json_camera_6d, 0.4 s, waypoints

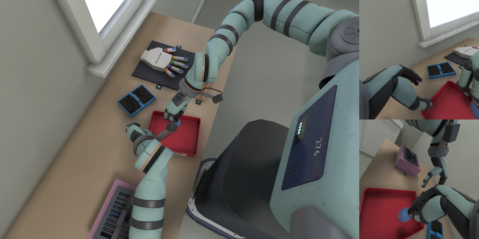R -13 -6 652, -4 43 90, -83 48 -27, 9, tips 12 26 105, 21 48 106, 5 48 105. L -111 36 627, 16 -2 99, 90 41 -14, 46, tips 13 -10 105, 17 -69 106, 3 -69 105. Base. Camera 1513, 5 -43 -90
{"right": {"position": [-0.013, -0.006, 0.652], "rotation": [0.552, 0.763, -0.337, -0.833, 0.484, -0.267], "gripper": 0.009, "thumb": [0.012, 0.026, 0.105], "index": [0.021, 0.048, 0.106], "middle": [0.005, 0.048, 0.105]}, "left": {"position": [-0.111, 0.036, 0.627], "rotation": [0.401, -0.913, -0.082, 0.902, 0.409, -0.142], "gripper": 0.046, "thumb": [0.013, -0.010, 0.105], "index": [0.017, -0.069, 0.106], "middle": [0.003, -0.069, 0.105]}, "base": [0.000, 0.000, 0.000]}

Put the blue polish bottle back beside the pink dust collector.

{"right": {"position": [-0.049, 0.121, 0.591], "rotation": [0.597, 0.735, -0.322, -0.801, 0.524, -0.291], "gripper": 0.000, "thumb": [0.014, 0.042, 0.100], "index": [0.018, 0.039, 0.102], "middle": [0.005, 0.042, 0.102]}, "left": {"position": [-0.209, 0.143, 0.554], "rotation": [0.444, -0.853, 0.274, 0.896, 0.416, -0.156], "gripper": 0.046, "thumb": [0.013, -0.010, 0.105], "index": [0.017, -0.069, 0.106], "middle": [0.003, -0.068, 0.105]}, "base": [0.000, 0.000, 0.000]}
